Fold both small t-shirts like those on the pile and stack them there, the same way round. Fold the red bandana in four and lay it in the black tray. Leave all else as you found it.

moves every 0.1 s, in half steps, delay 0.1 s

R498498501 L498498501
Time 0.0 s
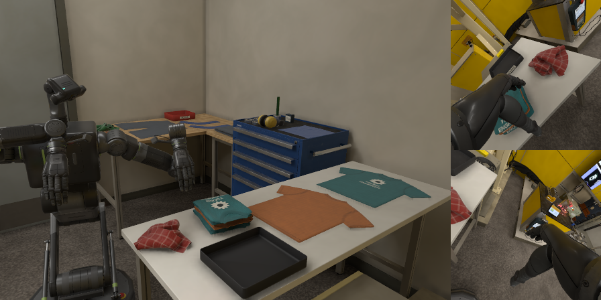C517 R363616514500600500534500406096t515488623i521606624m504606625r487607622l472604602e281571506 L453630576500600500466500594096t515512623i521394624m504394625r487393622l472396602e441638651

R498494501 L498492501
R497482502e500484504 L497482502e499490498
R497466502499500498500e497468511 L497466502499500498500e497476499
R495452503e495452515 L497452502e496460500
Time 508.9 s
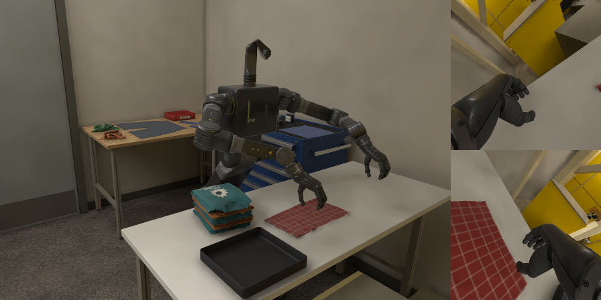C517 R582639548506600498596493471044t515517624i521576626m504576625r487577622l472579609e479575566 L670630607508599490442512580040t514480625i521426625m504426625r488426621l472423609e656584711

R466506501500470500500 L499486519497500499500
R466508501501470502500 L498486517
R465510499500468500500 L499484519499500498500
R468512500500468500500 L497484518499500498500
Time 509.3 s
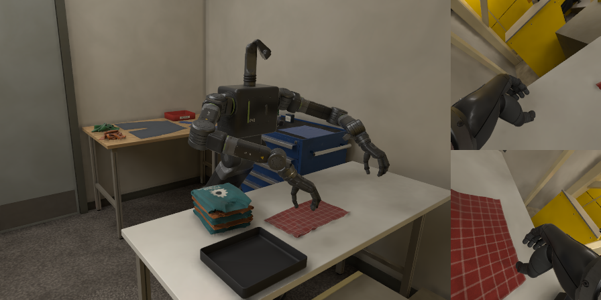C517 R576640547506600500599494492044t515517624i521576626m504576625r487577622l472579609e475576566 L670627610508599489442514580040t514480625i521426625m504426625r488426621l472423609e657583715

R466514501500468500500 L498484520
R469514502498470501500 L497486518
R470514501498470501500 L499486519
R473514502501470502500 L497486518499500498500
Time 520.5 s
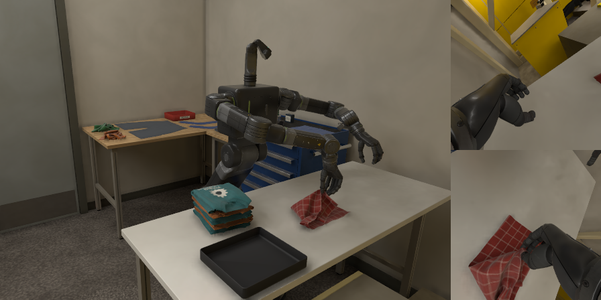C517 R609643587467591474571542556000t516544622i521557625m504556624r487552622l473554609e534571579 L669618623510598486442517580040t514480625i521426625m504426625r488426621l472423609e656577729

R524528521494500506500
R521528520494500506500
R520528519496500505500e535532537
R519528517496500505500e532540539
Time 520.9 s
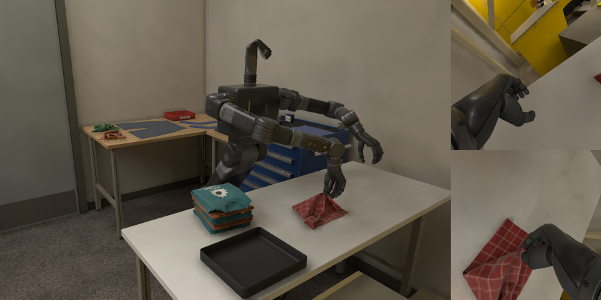C517 R613648591463588471570547554000t516544622i521557625m504556624r487552622l473554609e540574584 L669618623510599486442517580040t514480625i521426625m504426625r488426621l472423609e656577729

R518528515496500505500e526540541
R514526513
R511526512
R509524508
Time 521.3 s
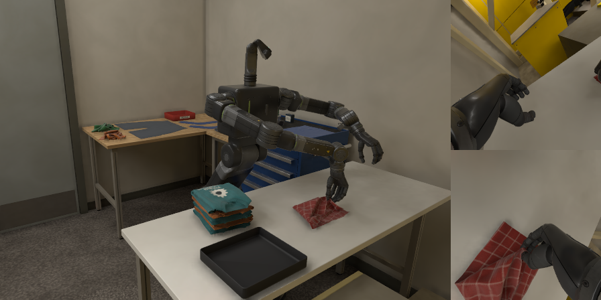C517 R617655594460587470568550553000t516544622i521557625m504556624r487552622l473554609e546582593 L669618623510599486442517580040t514480625i521426625m504426625r488426621l472423609e656577729

R508520509
R503512505
hold
R497498499
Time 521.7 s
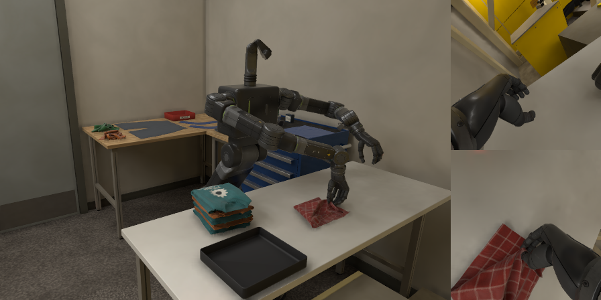C517 R618658595461587469568550553000t516544622i521557625m504556624r487552622l473554609e548584595 L669618623510598486442517580040t514480625i521426625m504426625r488426621l472423609e656577729

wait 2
R497496499504500495500t501511496
R497496499508500491500i499491497
R496498498511500487500t501507498i499493498m500498500r500501500l500501500
R496498500510500485500t500497501i500499499m500502501r500505500l500505500
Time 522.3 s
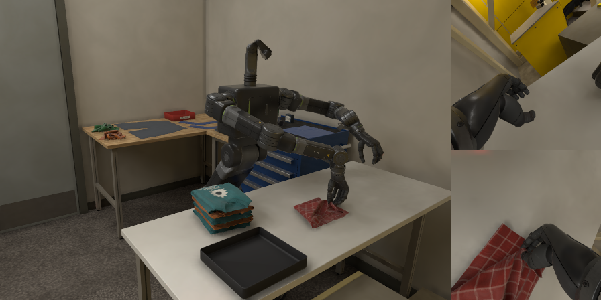C517 R618658595464589472570545555000t515544622i521557625m504556624r487553622l473554609e545584593 L669618623510598486442517580040t514480625i521426625m504426625r488426621l472423609e656577729

R497498502510500485500t500491502i500503500m500504501r500507500l500506500
R499498503511500487500t500490502l500506500
R499500503511500487500t500491502i500505501m500504501r500505500l500506500
R499500503511500487500l500504500
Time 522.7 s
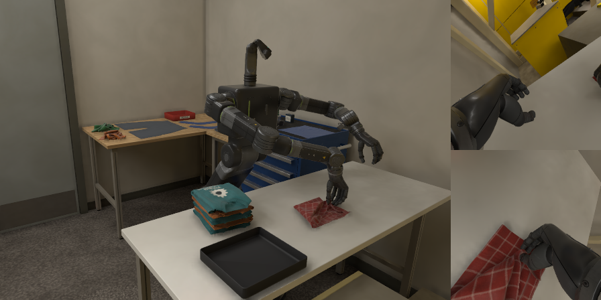C517 R619658595473594479574534558009t515535624i521559625m504559625r487559622l473561609e540587589 L669618623510598486442517580040t514480625i521426625m504426625r488426621l472423609e656577729

R498498501511500487500t500496500i500504500m500504500r500504500l500504500
R498498501511500487500t500499500i500501500m500502500r500502500l500501500
R498498501511500487500t500497500i500503500m500504500r500504500l500503500
R499498503508500486500
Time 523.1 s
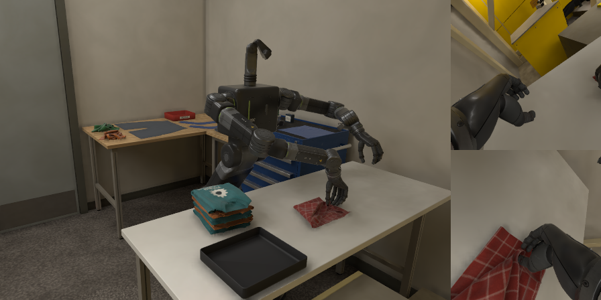C517 R619658596482597486577523560017t515531625i521563625m504563625r487563622l473565609e535589586 L669618623510599486442517580040t514480625i521426625m504426625r488426621l472423609e656577729

R502498503507500489500
R505500504507500489500
R509500508508500491500
R511498512508500491500
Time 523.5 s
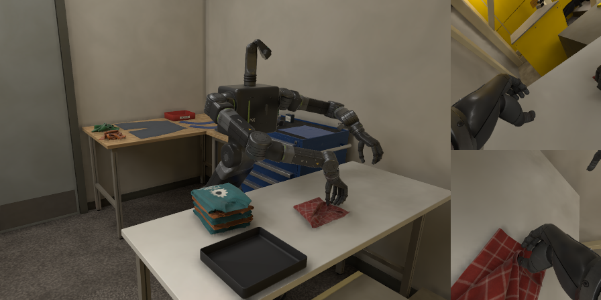C517 R621659597489599492578514561022t515529625i521565626m504566626r487566622l473568609e533592586 L669618623510599486442517580040t514480625i521426625m504426625r488426621l472423609e656577729

R519496517508500491500e508504509
R524492521507500489500t500499500i500501500m500501500r500501500l500501500
R522484518506504490500
R511476512505506493500t500498500i500501500l500501500
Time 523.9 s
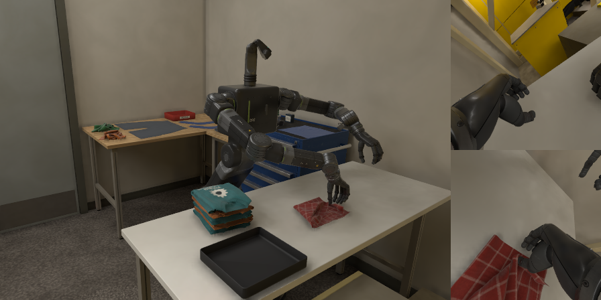C517 R625658600496600497579505561022t515528625i521565626m504566626r487567622l473568609e534593587 L669618623510599486442517580040t514480625i521426625m504426625r488426621l472423609e656577729

R505462504504508495500t500498500i500502500m500501500r500502500l500502500
R500452500502508496500r500501500
R497450499502510496500t500498500i500502500m500502500r500502500l500502500
R495452499501514497500
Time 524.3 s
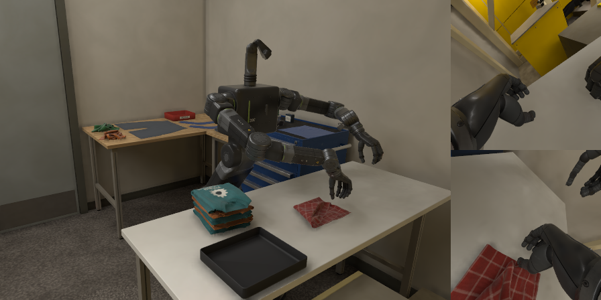C517 R627651601499600500582501557026t515526625i521567626m504567626r487568622l473570609e532591584 L669618623510599486442517580040t514480625i521426625m504426625r488426621l472423609e656577729

R493454495502516499500t500498500i500502500m500502500l500502500
R488454491500518500500r500501500e482470476
R482454485500520500500r500501500
R479454480500520500500t500498500i500501500m500501500r500502500l500501500
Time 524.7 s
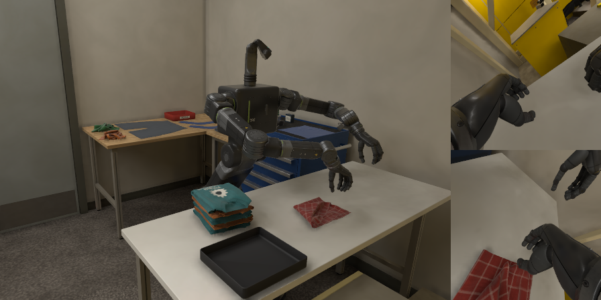C517 R626642600500600500588500547030t515525625i521569626m504569626r487570622l473572609e528585579 L669618623510598486442517580040t514480625i521426625m504426625r488426621l472423609e656576729

R475460477500520500500i500501500l500501500
R474462475500520500500i500501500m500501500l500502500
R473468474500520500500i500501500m500501500
R476474474500520500500
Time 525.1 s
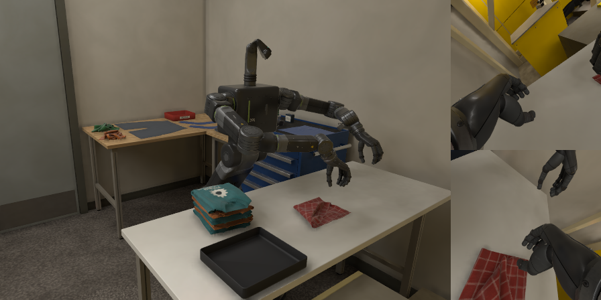C517 R622635596500600500593500536032t515523625i521570626m504570626r487571622l473573609e523582575 L669618623510599486442517580040t514480625i521426625m504426625r488426621l472423609e656577729

R477482476500522500500
R478486478500522500500t500499500i500501500m500501500r500501500
R477490476500522500500
R479490475500522500500
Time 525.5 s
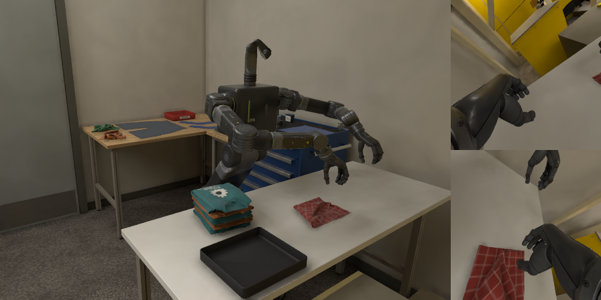C517 R617631590500600500598500520034t515523625i521571626m503571626r487572622l473574609e516580572 L669618623510599486442517580040t514480625i521426625m504426625r488426621l472423609e656576729

R478490473500522500500
R479490475500522500500e478490490
R478492473500522500500e478488490
R478492473500522500500
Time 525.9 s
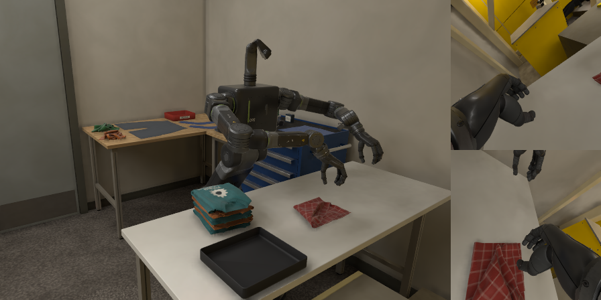C517 R614630586500600500600500507035t515522625i521572626m503572626r487572622l473574609e512578570 L669618623510599486442517580040t514480625i521426625m504426625r488426621l472423609e656577729

R478492473500522500500
R478492473500522500500l500501500
R478494473500522500500
R476494474500522500500
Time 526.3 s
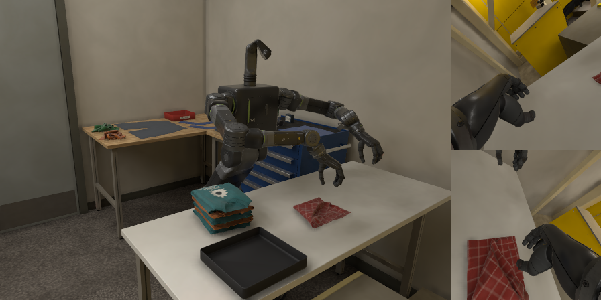C517 R609629579500600500599500489035t515522625i521572626m503572626r487572622l473574609e507577568 L669618623510598486442517580040t514480625i521426625m504426625r488426621l472423609e656577729

R476496474500520500500
R476496474500520500500
R477498476500520500500
R477498476500522500500
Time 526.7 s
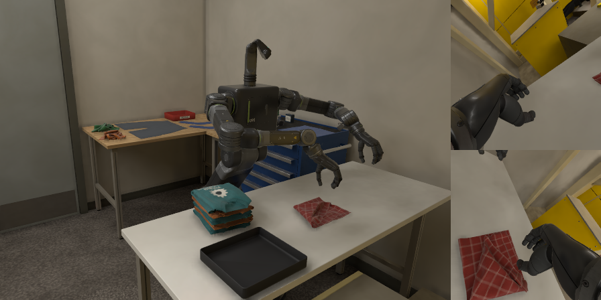C517 R605628574500600500597500475035t515522625i521572626m503572626r487572622l473575609e503577567 L669618623510599486442517580040t514480625i521426625m504426625r488426621l472423609e656577729

R475500477500522500500
R475502477500520500500
R476502479500518500500
R476502479500518500500
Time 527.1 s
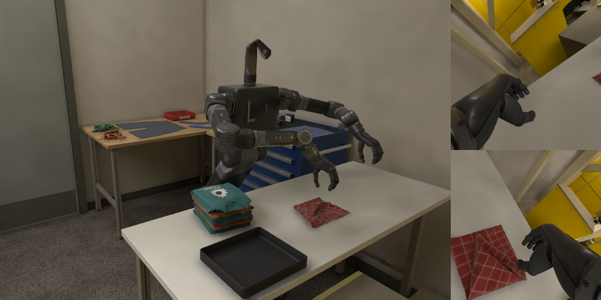C517 R601629570500600500592500462035t515522625i521572626m503572626r487572622l473575609e499578567 L669618623510599486442517580040t514480625i521426625m504426625r488426621l472423609e656577729

R476502479500520500500
R476504479500518500500e485498497
R477504481500518500500e487496498
R477504481498518501500
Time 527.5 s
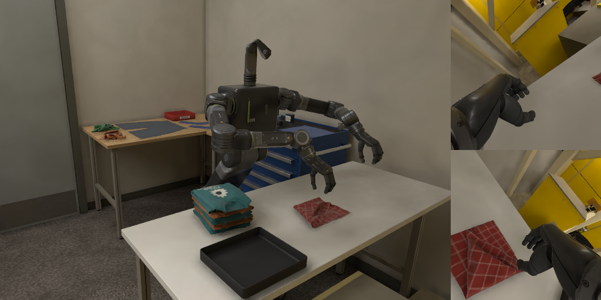C517 R597630565500600501587500450035t515522625i521572626m503572626r487572622l473575609e496578566 L669618623510599486442517580040t514480625i521426625m504426625r488426621l472423609e656577729

R478506482500516500500
R478506482500514500500
R480506481500514500500
R481506483500514500500
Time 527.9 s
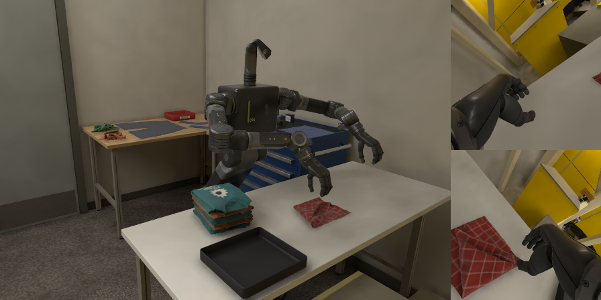C517 R593631562500600500581500441035t515522625i521572626m503572626r487572622l473575609e494579566 L669618623510599486442517580040t514480625i521426625m504426625r488426621l472423609e656576729

R480506486500514500500
R481504488500514500500
R483504487500512500500
R486504487500510500500
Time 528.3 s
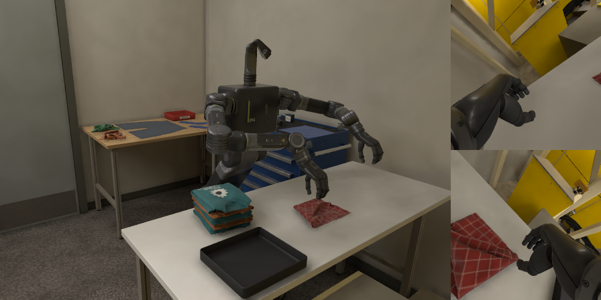C517 R590632559500600500575500433035t515522625i521572626m503572626r487572622l473575609e492580566 L669618623510599486442517580040t514480625i521426625m504426625r488426621l472423609e656576729

R489502493
R494500497
hold
hold
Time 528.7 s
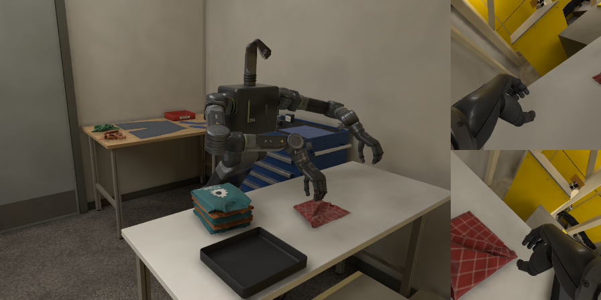C517 R588633557500600500572500431035t515522625i521572626m503572626r487572622l473575609e491580566 L669618623510599486442517580040t514480625i521426625m504426625r488426621l472423609e656576729

R498498501500502500500
hold
hold
hold
R497502499499498498500l500499500
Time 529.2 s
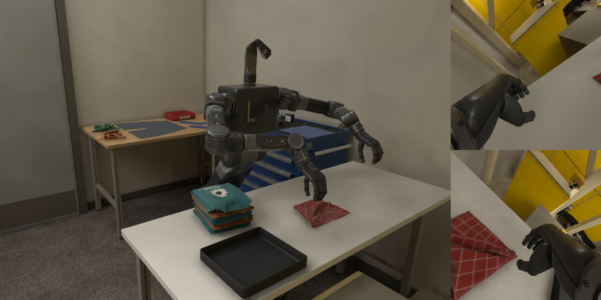C517 R589633557500600500572500430035t515522625i521572626m503572626r487572622l473575609e491580567 L669618623510599486442517580040t514480625i521426625m504426625r488426621l472423609e656576729

R498508497499496498500t500501500i500498500m501499500r500499500l500498500
R497514495500494500500
R499518494500494500500t500502500i500498500m500497500r500497500l500498500
R499524494500492500500t501506499i500497499m500498499
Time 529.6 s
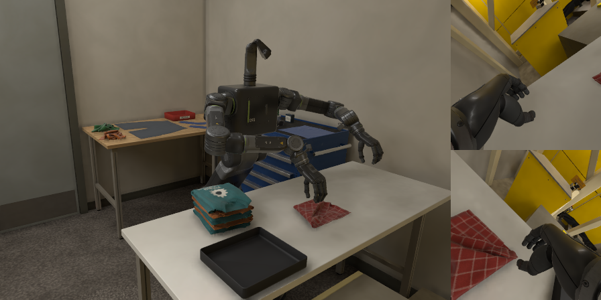C517 R589636556500600500574500433032t515523625i521570626m504570626r487571622l473573609e491581567 L669618623510599486442517580040t514480625i521426625m504426625r488426621l472423609e656576729

R499528494500492500500t500503500i500498500m500497500r500497500l500497500
R500530496500492500500t500505499i500497500m500499500l500498500
R499532498500492500500t500501500i500499500m500498500r500498500l500498500
R498536497500492500500t500503499i500498499l500498500e499510503
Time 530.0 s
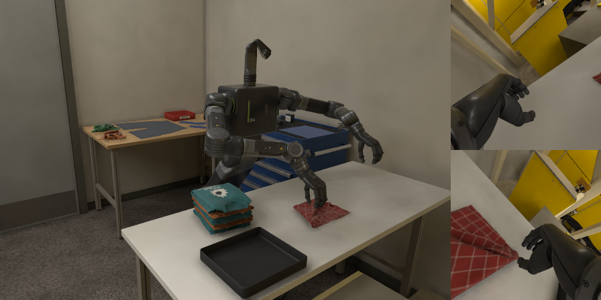C517 R589642555500600500578500437024t515528624i521567625m504568625r487568622l472570609e491584568 L669618623510599486442517580040t514480625i521426625m504426625r488426621l472423609e656576729

R498538497499492498500t501508498i500496499m500497499r500498500l500498500e499510503
R499538498499494498500t500501500i500499500m500499500
R498538501500494500500t501507498i500496499m500498499
R497538502t499496502i500501501m500500501
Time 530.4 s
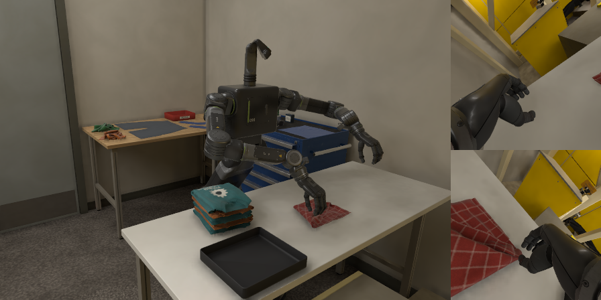C517 R589650555500600500581500441017t516533623i521564625m504566625r487566622l472568609e491586568 L669618623510599486442517580040t514480625i521426625m504426625r488426621l472423609e656577729

R498538501t500501500i500499500m500499500
R498536501t499495502i500502501m500500501
R497530499t500499500i500499500m500498500r500498500l500497500
R499516498t500503500m500499500r500494500l500494500
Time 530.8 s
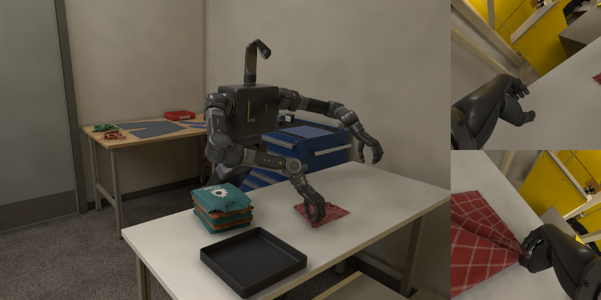C517 R589658555500600500581500441019t515530624i521564625m504565626r487565622l472568609e492590570 L669618623510598486442517580040t514480625i521426625m504426625r488426621l472423609e656577729

R501506497t500502500m500498500r500497500l500498500
Rt500503500i500499500r500495500l500496500
R502498496t501511497i500494499m500496499l500496500
Rt502519493i500489497m500494498r500496500
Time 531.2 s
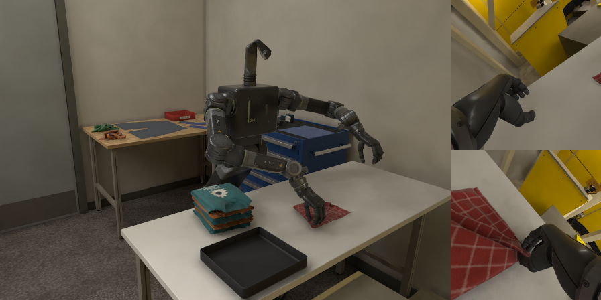C517 R590659554500600500581500441011t516536624i521562625m504562625r487559622l472562609e493591570 L669618623510598486442517580040t514480625i521426625m504426625r488426621l472423609e656577729

R502496496t502519492i500489496m500493497l500497500
R502498499t501512495m500495498r500498500l500498500
R502498499
R500498500i499492498l500499500
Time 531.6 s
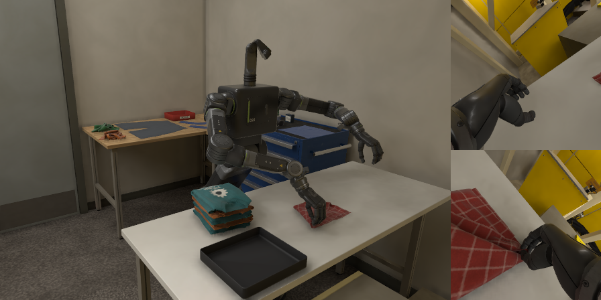C517 R591659554500600500581500441000t517545620i522558624m504557623r487557622l472559609e494591570 L669618623510599486442517580040t514480625i521426625m504426625r488426621l472423609e656577729

Rt501510496r500499500l500499500
Rm500497500l500499500
Rt501511496i499490497r500498500l500498500
Rm500497499
Rt501512495m500496499r500498500l500498500
Rt501513494i500489496
Rr500498500
Rl500499500
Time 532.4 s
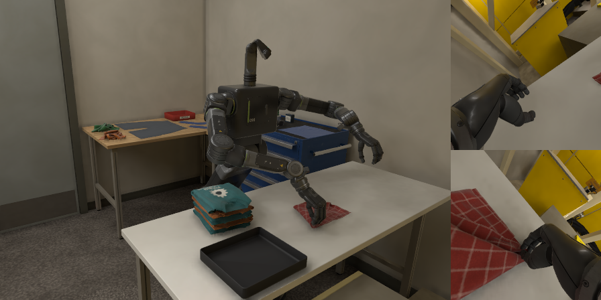C517 R591659554500600500581500441000t517545621i522558625m504555624r487553622l472555609e494591570 L669618623510599486442517580040t514480625i521426625m504426625r488426621l472423609e656577729

Rm501497499
hold
Ri498488496
hold
Ri499488496
Rt501514494m500496498
R500494500l501499500
R503488501500496500500r500499500
R506482503500494500500
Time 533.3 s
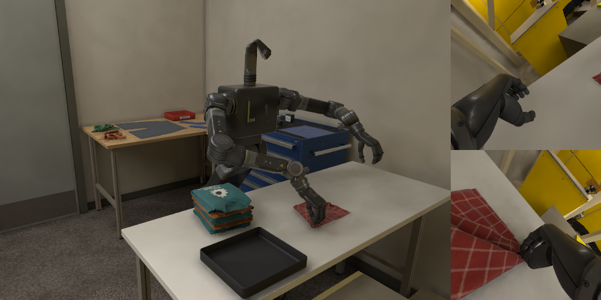C517 R591658554500600500581500441000t517545622i521558625m504554624r487552622l472554609e494590570 L669618623510599486442517580040t514480625i521426625m504426625r488426621l472423609e656577729

R506480503500492500500
R507476505499492498500
R507474505499490498500
R507476505500492500500
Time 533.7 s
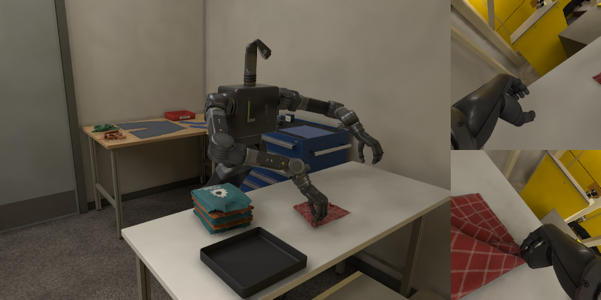C517 R593654554500600500584500446000t517545622i521558625m504554624r487552622l473554609e495588569 L669618623510599486442517580040t514480625i521426625m504426625r488426621l472423609e656577729

R506480503500492500500
R504486502e504486495
hold
hold
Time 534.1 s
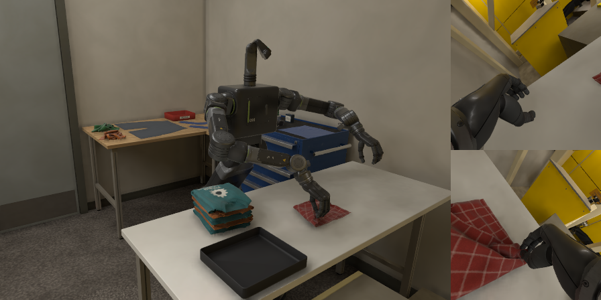C517 R594651555500600500586500450000t517545622i522558625m504554624r487552622l473554609e495586568 L669618623510599486442517580040t514480625i521426625m504426625r488426621l472423609e656577729

hold
hold
R501488502500494500500
R506478506500490500500
R508472507500486500500
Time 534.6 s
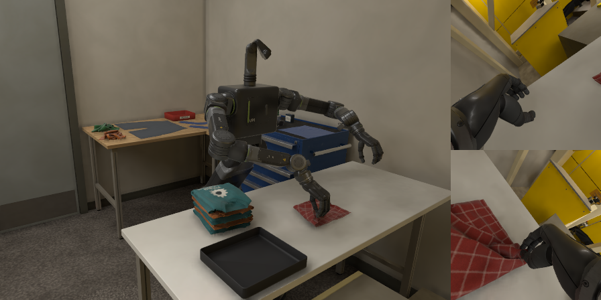C517 R595650555500600500588500452000t517545622i522558625m504554624r487552622l473554609e496585568 L669618623510599486442517580040t514480625i521426625m504426625r488426621l472423609e656577729

R508472509502484499500
R509472511502484499500
R511472512500482500500
R514476513500480500500
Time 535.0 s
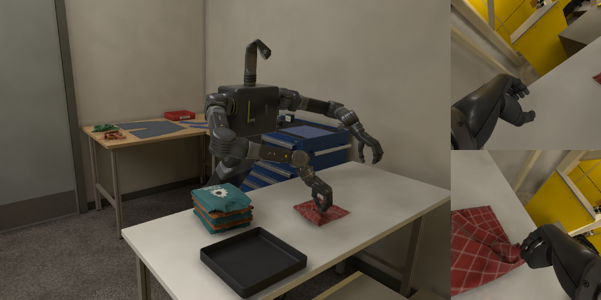C517 R597645557500600500592500461000t517545622i522558625m504554624r487552622l473554609e497582567 L669618623510599486442517580040t514480625i521426625m504426625r488426621l472423609e656577729

R514480513500480500500
R515486514500480500500
R516492516500478500500
R519496517500478500500
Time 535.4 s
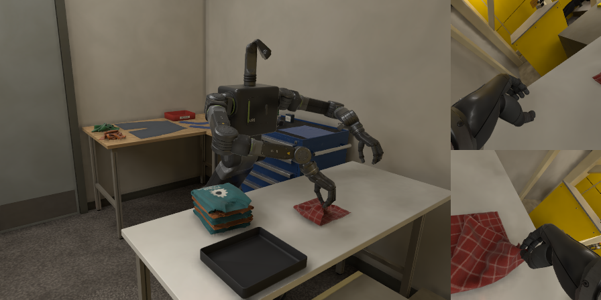C517 R600642560500600500597500475000t517545622i522558625m504554624r487552622l473554609e500580567 L669618623510599486442517580040t514480625i521426625m504426625r488426621l472423609e656577729

R519496517501476502500
R520494519501476502500
R521494520501476502500
R524496521500476500500
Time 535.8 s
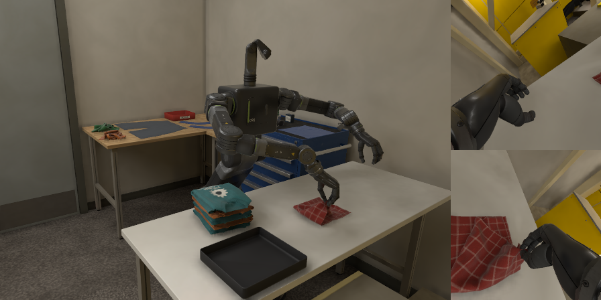C517 R604641563498600500600502491000t517545622i522558625m504554624r487552622l473554609e505580568 L669618623510599486442517580040t514480625i521426625m504426625r488426621l472423609e656577729

R523498519498476501500
R521498520499476503500
R521496520499476503500
R524498521501476502500
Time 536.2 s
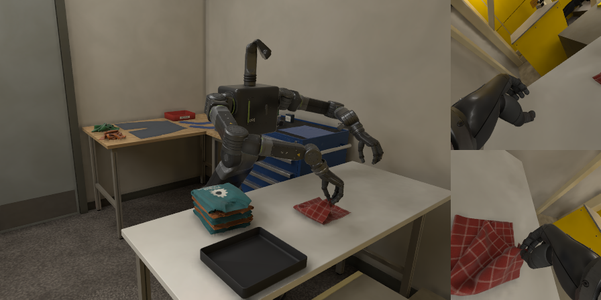C517 R609641567497600500600503508000t517545622i522558625m504554624r487552622l473554609e511581570 L669618623510599486442517580040t514480625i521426625m504426625r488426621l472423609e656577729

R524502521499476503500
R521506520499476503500e540500514
R521508520499476503500
R520512519499478503500
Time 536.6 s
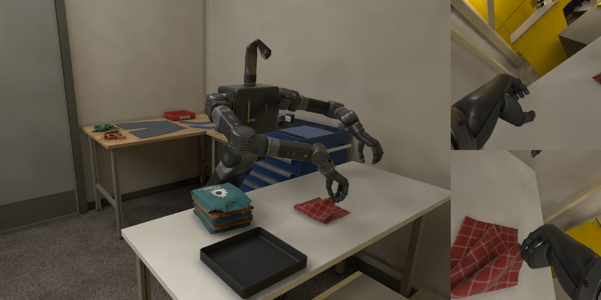C517 R614642571495600499597505524000t517545622i522558625m504554624r487552622l473554609e518581573 L669619623510599486442517580040t514480625i521426625m504426625r488426621l472423609e656577729

R521516520499478503500
R520518519499480503500
R519518517498480501500
R516520516498480501500t501514494
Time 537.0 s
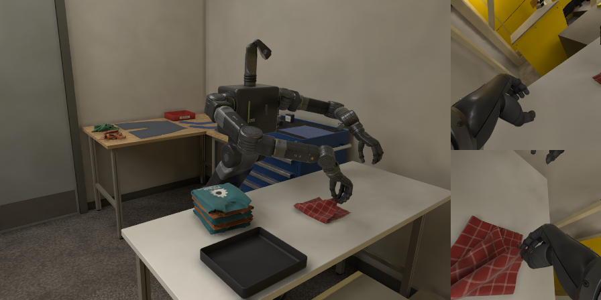C517 R618645574493600498593507537000t517545622i522558625m504554624r487552622l473554609e525583576 L669618623510598486442517580040t514480625i521426625m504426625r488426621l472423609e656577729

R513520515499482503500
R513524515499484503500
R512526514498484501500
R511528512498484501500
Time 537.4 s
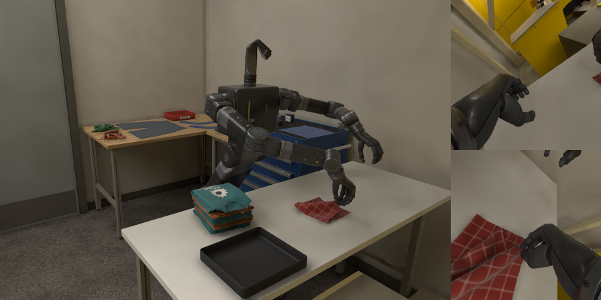C517 R622651578492600496587509549000t517545622i522558625m504554624r487552622l473554609e533586583 L669618623510598486442517580040t514480625i521426625m504426625r488426621l472423609e656577729

R508526509498488501500
R504518507498492501500
hold
hold
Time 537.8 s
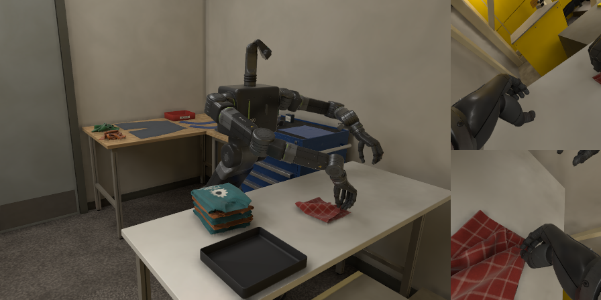C517 R624656579492599494582510556000t517545622i522558625m504554624r487552622l473554609e538588587 L669618623510599486442517580040t514480625i521426625m504426625r488426621l472423609e656577729

hold
hold
hold
R498498501502500496500t500508496i499490496m500498499r500502500l499502500
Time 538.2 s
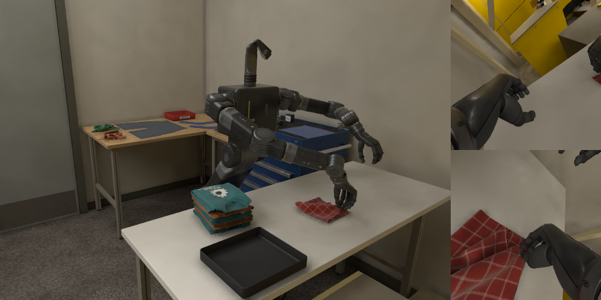C517 R624656579492599494582510556000t517545622i522558625m504554624r487552622l473554609e538588587 L669618623510598486442517580040t514480625i521426625m504426625r488426621l472423609e656577729

Rt499498501i499496499m500502501r500505500l499505500
R499500503504500495500t498490503i499501500m500505501r500508500l500506500
R502498503502500496500t499487503i500504500m500507501r500508500l501507500
R502498503502500496500t499490502i500503500m500504501r500504500l500504500
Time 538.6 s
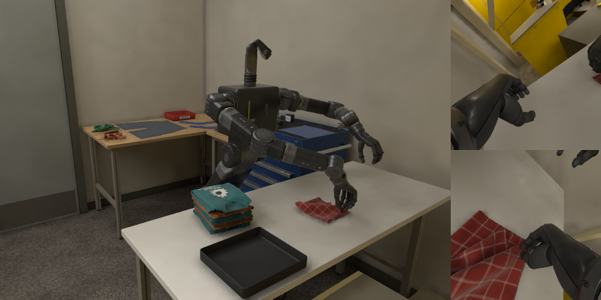C517 R625656579494600496583507556007t515537624i521559625m504559625r487559622l473560609e537589587 L669618623510599486442517580040t514480625i521426625m504426625r488426621l472423609e656577729

R502498503501500495500t500492500i500505500m500505500r500505500l500506500
R502500503503500494500t500498500i500502500m500502500r500502500l500503500
Rt500496500i500505500m500505500r500505500l500505500
R502498503502500496500t500498500i500502500m500502500r500503500l500503500
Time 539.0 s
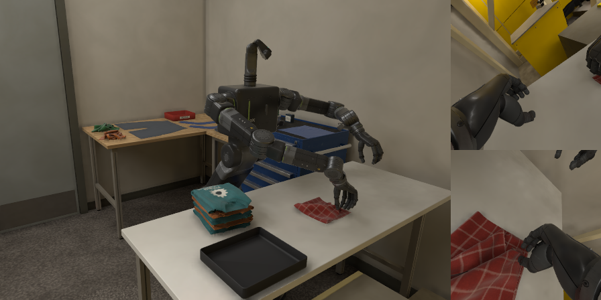C517 R626656580498600498583503556018t515530624i521563625m504563625r487564622l473566609e537589588 L669618623510599486442517580040t514480625i521426625m504426625r488426621l472423609e656577729

R502498503502500496500t500495500i500505500m500505500r500505500l500505500
R503496505504502495500
R507486508503504494500
R510476510503506494500r500501500l500501500
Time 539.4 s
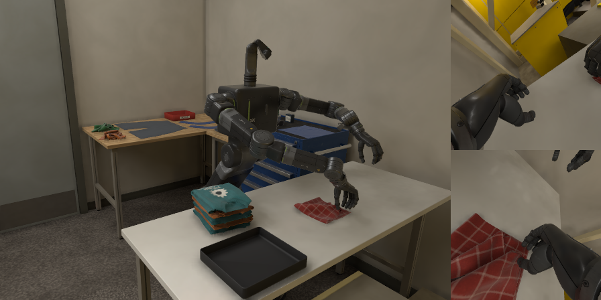C517 R627655581501600500583499555027t515526624i521568625m504568625r487568622l473570609e537590588 L669618623510599486442517580040t514480625i521426625m504426625r488426621l472423609e656577729

R505466509503510494500t500499500l500501500
R499462505502514496500t500499500i500501500m500501500r500501500
R495462503502518499500e472480472
R492462502500518500500t500499500l500501500
